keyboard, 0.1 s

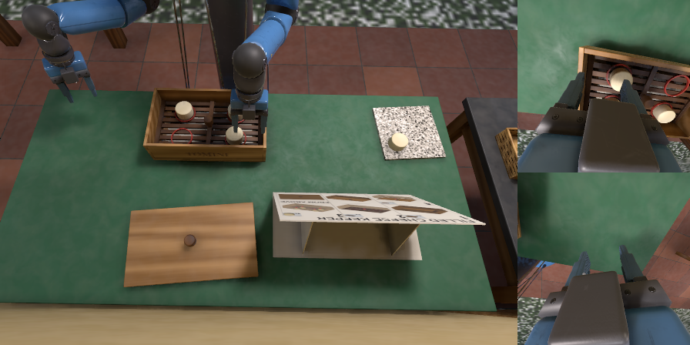R -527 714 560, -9 98 -15, -87 -15 -47, 56. L -21 722 451, -2 99 -16, -100 -2 2, 68. Base. Camera 847, 1 92 39, 100 -1 0

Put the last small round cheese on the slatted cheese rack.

L> d23 r3 s2
